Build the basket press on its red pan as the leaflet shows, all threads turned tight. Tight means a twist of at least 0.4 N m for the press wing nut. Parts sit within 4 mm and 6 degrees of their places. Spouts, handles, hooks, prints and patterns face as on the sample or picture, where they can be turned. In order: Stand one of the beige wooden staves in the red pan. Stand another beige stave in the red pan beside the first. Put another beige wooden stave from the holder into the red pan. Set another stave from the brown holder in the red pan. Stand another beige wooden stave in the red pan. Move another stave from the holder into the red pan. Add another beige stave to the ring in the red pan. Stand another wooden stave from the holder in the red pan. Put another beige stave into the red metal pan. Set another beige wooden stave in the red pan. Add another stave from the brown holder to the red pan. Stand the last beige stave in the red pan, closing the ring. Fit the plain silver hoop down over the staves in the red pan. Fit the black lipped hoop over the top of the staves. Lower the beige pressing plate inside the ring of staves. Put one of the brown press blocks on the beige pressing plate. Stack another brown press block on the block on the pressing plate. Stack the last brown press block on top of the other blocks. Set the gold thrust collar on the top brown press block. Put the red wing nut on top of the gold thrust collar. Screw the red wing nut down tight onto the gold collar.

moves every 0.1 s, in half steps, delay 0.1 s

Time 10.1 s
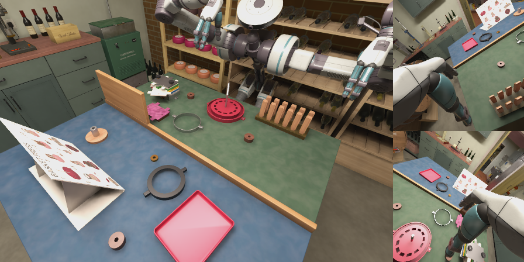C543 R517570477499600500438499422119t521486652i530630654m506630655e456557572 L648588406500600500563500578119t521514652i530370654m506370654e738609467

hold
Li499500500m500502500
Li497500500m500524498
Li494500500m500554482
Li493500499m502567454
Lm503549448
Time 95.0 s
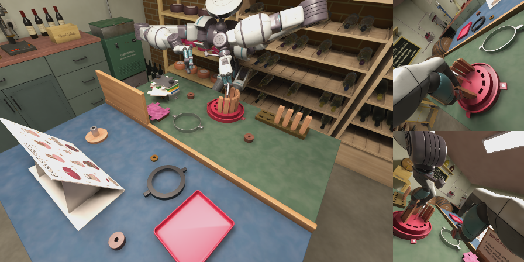C543 R493616506523570433523429434024t521527653i522589654m508554593e397606645 L547638487527596490500510599000t522453652i524428654m509444579e639546505

L502512498
L500502498500500500500
hold
hold
L502502500
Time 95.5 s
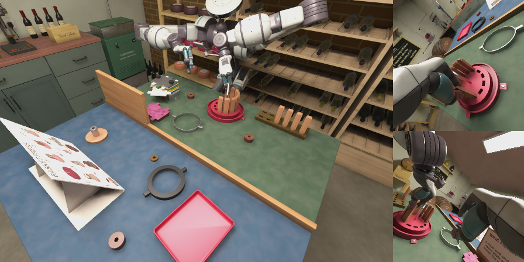C543 R493616506523570433523429434024t521527653i522589654m508554593e397606645 L547637487527596490500511599000t521453653i524428654m509444579e639546505

hold
hold
L500500500502500500500t505472488i505528487m500500499
Lt502488496i502512496m500500499
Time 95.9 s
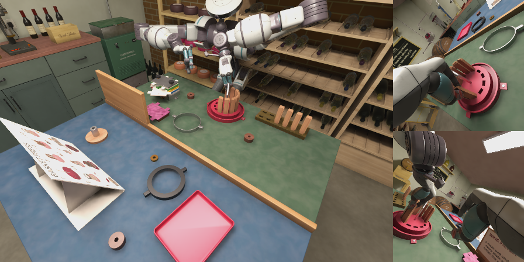C543 R493616506523570433523429434024t521527653i522589654m508554593e397606645 L547637487527596490500510599000t522453653i524428654m509444579e639546506

Lt500501500i499500500m500500501
Li499500500m500500501
Li500499500
L502498500t500500499
L502482500t500501500i499498500
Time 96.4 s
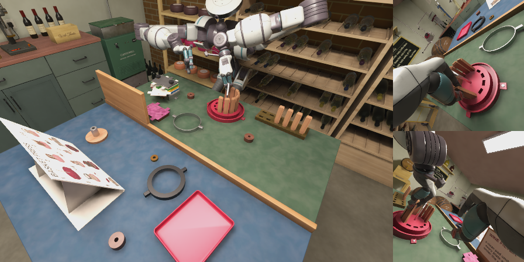C543 R493616506523570433523429434024t521527653i522589654m508554593e397606645 L547637487527596491500510600000t521455653i524426655m509444579e639546506

L502460498t500506500i499495499m500500502
L504428496t500508500i498494499m500499505
L514412490500504500500t500506500i499496500m500501508
L542420470500512500500i500499501m500501504e586530526
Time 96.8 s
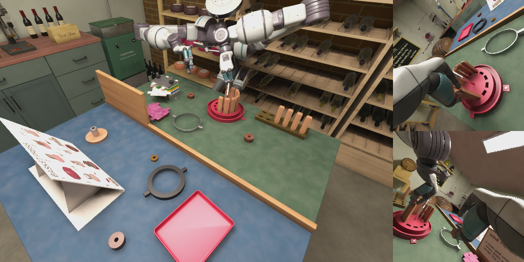C543 R493616506524570433523429434024t521527653i522589654m508554593e397606645 L547627486527596490500510600008t521461653i523421654m509444583e645543510

L572446446502518500500i500502501m500502506e620576520
L592482430502522500500i500502500m500502505e632618514
L596508426502524500500
L590520430500522498500m499500503
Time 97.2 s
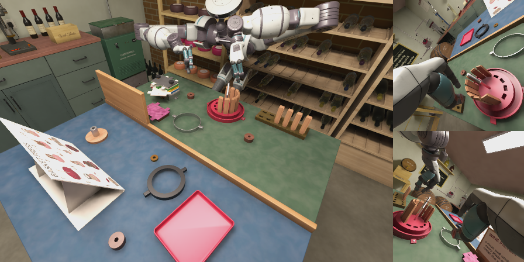C543 R493616506524570433523429434024t521527653i522589654m508554593e397606645 L562618475525596488514509599008t521463653i523422655m509447590e671565514

L584518434500522498500
L582518438500522498500m500499502
L582518438500522498500m500499501
L582520436500522498500
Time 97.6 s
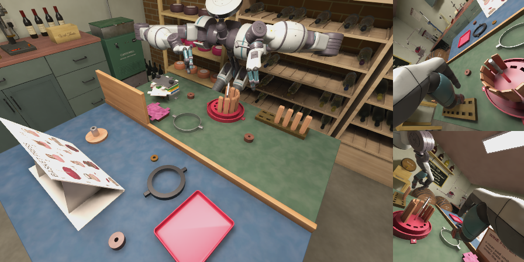C543 R493616506523570433523429434024t521527653i522589654m508554593e397606645 L579621461523596485530508595008t521463653i523422655m509446593e686601517

L588520430500522498500e520664524
L590520428500524498500e512638530
L588518434500522498500
L574514444500520498500
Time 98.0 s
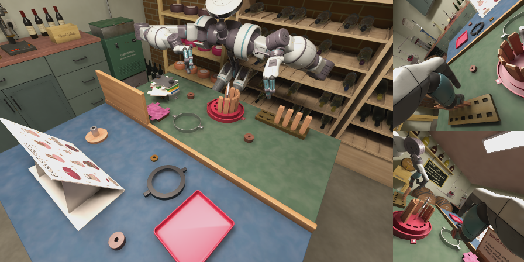C543 R493616506523570433523429434024t521527653i522589654m508554593e397606645 L597625447520596482545508589009t521463653i523422655m508446593e689631523

L554510458500514498500
L536506472500508498500
L516502488498504498500
hold
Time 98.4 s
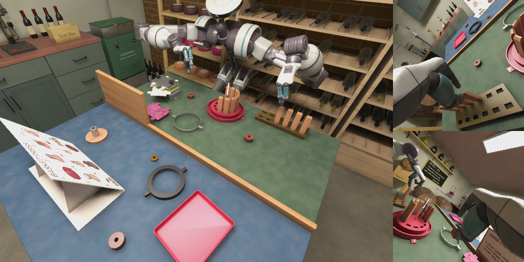C543 R493616506523570433523429434024t521527653i522589654m508554593e397606645 L607627439518596480553507584009t521463653i523422655m508446593e689639525

L498500500
hold
hold
L500512502502500500500
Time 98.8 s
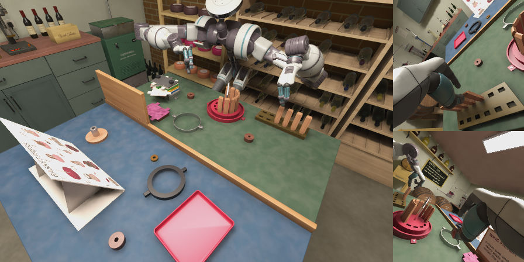C543 R493616506523570433523429434024t521527653i522589654m508554593e397606645 L607627438519596479554508584009t521463653i523422655m508446593e689639525

L500526502
L500536502
L500536500i500501500
L500532500t500496500i500505500
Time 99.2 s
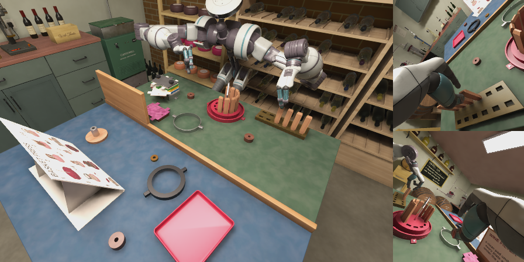C543 R493616506523570433523429434024t521527653i522589654m508554593e397606645 L607632439519596480554507584009t521463653i523422655m508446593e689643527

L500526500
L500516502i501505500
Lt500497500i501505500
Lt500497500i501505500
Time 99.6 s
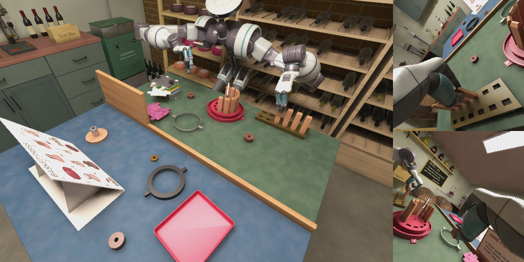C543 R493616506523570433523429434024t521527653i522589654m508554593e397606645 L607637439519596480554507584002t521459653i524427655m508446593e689646528

Li500505500
Li500503499
Lt501491497i501510496m500500497
L500498498t502484495i503516494m500501496
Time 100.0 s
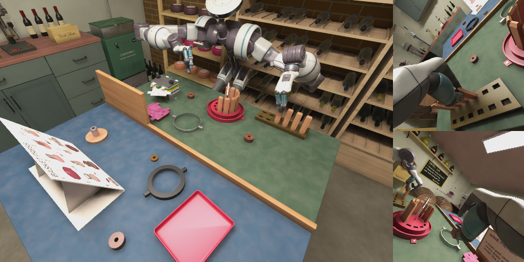C543 R493616506523570433523429434024t521527653i522589654m508554593e397606645 L607636439519596480554507584000t521459653i524430655m508446593e689646528

L500480500t502482494i503517493
L496454502500502500500t502482494i503517493m500500496
L486424510500512500500m500500496
L472408520500524500500m500500496
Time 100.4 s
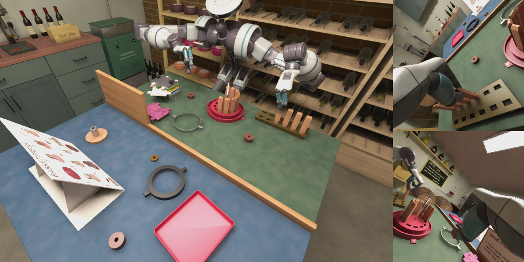C543 R493616506523570433523429434024t521527653i522589654m508554593e397606645 L607631439518596480555507583000t521457653i525431654m508446588e689640525

L452412534500542500500m500500496
L436424546500556500500
L428440552500566500500m500500496
L426450554502568500500
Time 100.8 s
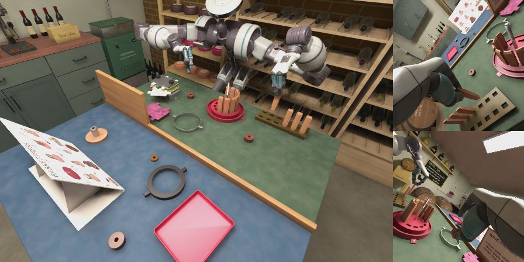C543 R493616506523570433523429434024t521527653i522589654m508554593e397606645 L596613447512596474578507562000t521457652i525431654m508446583e689628521

L426458552502568502500m500499497
L424462552502570502500
L424468552502570502500
L424474552502568502500m500499498
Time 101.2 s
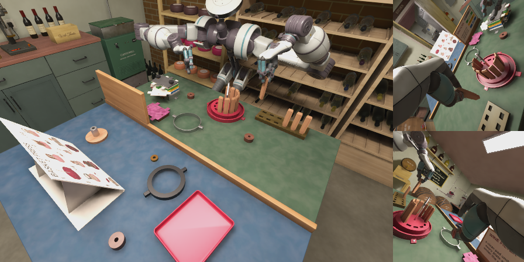C543 R493616506523570433523429434024t521527653i522589654m508554593e397606645 L580605458499596472598506518000t521457652i525431654m508445580e688613518

L424482552502568502500
L424490552502570502500
L424496550502570502500e472398488
L424502548502568502500
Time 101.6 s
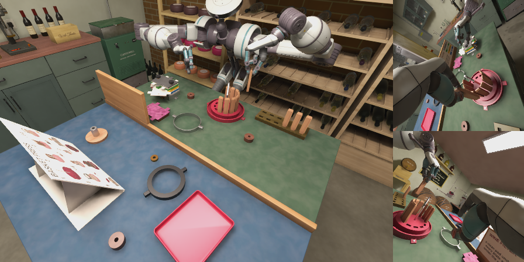C543 R493616506523570433523429434024t521527653i522589654m508554593e397606645 L564601469486596476595506470000t521457652i525431654m508444578e685591517

L422508548502568502500
L422510550502568502500
L428510546502564502500
L434510542502558500500
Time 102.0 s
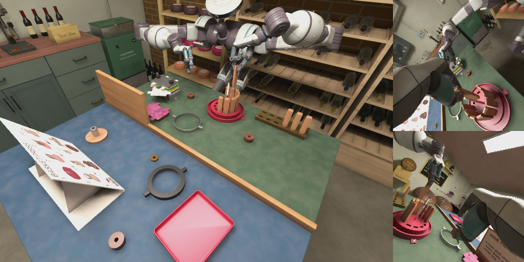C543 R493616506523570433523429434024t521527653i522589654m508554593e397606645 L548602479476596486571507430000t521457652i525431654m508444578e673573512

L450508530502544500500
L466506520502530500500
L484502510502516502500
hold
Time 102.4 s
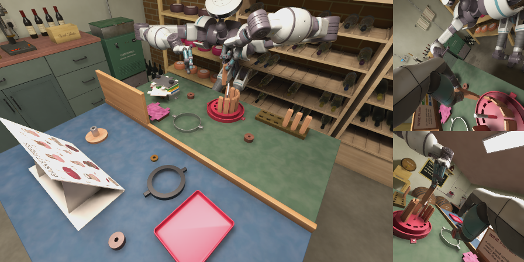C543 R493616506523570433523429434024t521527653i522589654m508554593e397606645 L538603485473596494548508413000t521457652i525431654m508444578e663565507

hold
hold
hold
L502524500
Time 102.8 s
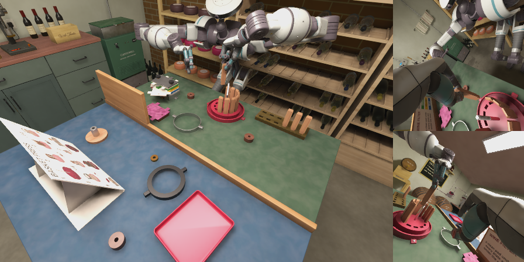C543 R493616506523570433523429434024t521527653i522589654m508554593e397606645 L538603486472596494547509412000t521457652i525431654m508444578e663565507

L502550498
L502578498
L502590498
L502590500
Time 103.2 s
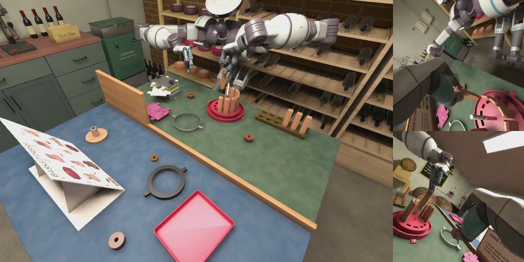C543 R493616506523570433523429434024t521527653i522589654m508554593e397606645 L539615485472596494547509412000t521457652i525431654m508444578e664571506

L500578500
L500556500
L500536500
L500522500
